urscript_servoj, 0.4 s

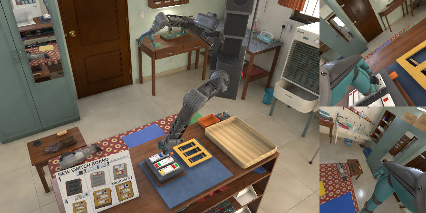R joints 123 8 -90 68 -93 88 -120, 586 39 652, 0 0 -100, 100 0 0, 96, tips 15 -12 123, 21 106 124, 4 106 125, -13 107 122. L joints -33 110 -34 110 52 18 18, 304 465 95, 0 1 -100, -77 64 1, 10, tips 16 -29 124, 15 -64 125, 7 -45 62, -10 -43 56. Torso joints 504. Base. Camera -79 1680 1380, 27 -77 -58, -94 -33 0
servoj([2.1492, 0.1454, -1.5670, 1.1903, -1.6300, 1.5400, -2.0962]) # right
rq_move(0) # right
set_thumb([0.015, -0.012, 0.123]) # right
set_index([0.021, 0.106, 0.124]) # right
set_middle([0.004, 0.106, 0.125]) # right
set_ring([-0.013, 0.107, 0.122]) # right
servoj([-0.5792, 1.9198, -0.5984, 1.9134, 0.9119, 0.3129, 0.3064]) # left
rq_move(227) # left
set_thumb([0.016, -0.029, 0.124]) # left
set_index([0.015, -0.064, 0.125]) # left
set_middle([0.007, -0.045, 0.062]) # left
set_ring([-0.010, -0.043, 0.056]) # left
set_torso([0.504])
set_base([0.000, 0.000, 0.0000])

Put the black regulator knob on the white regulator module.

servoj([-0.5764, 1.9183, -0.5997, 1.9154, 0.9126, 0.3106, 0.3048]) # left
rq_move(211) # left
set_thumb([0.016, -0.024, 0.124]) # left
set_index([0.015, -0.069, 0.125]) # left
set_middle([0.007, -0.045, 0.063]) # left
set_base([0.000, 0.000, 0.0003])
